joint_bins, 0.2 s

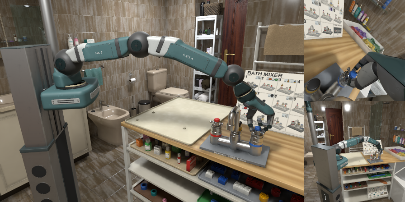R joints 20 72 42 31 9, 801 -253 1000, 1 9 -100, 89 -46 -4, 13, tips 15 27 125, 15 65 126, 6 43 74. Torso joints 771. Base. Camera 358 -923 1359, 6 95 -31, 100 -8 -4

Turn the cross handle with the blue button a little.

128 128 128 128 128 0 128 132 127 128 125 127 128 128 127 128 128 128 128
